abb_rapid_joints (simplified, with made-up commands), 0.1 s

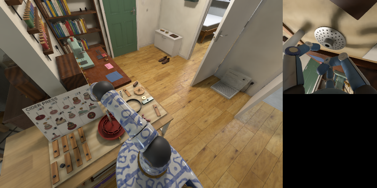R joints -13 66 -1 75 -62 31 11, 708 23 57, 43 -38 -82, 59 80 -6, 46, tips 0 -36 139, -18 -10 95, -31 18 147. Torso joints 592. Base. Camera 5 108 853, 55 -36 -76, -55 -83 0
MoveAbsJ [-12.8,66.3,-0.6,75.4,-62.1,31.3,10.8], v10, fine, tool0;
g_MoveTo 45.6;
Set_thumb [0.0,-36.2,138.7];
Set_index [-17.6,-9.9,95.4];
Set_middle [-30.9,18.2,146.7];
Set_torso [592.0];
Set_base [0.0,0.0,0.0];

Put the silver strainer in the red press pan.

MoveAbsJ [-12.5,66.3,-0.4,75.6,-62.7,30.9,11.3], v20, fine, tool0;
g_MoveTo 45.4;
Set_index [-17.7,-10.4,95.9];
Set_middle [-30.8,18.2,146.8];
Set_torso [592.8];
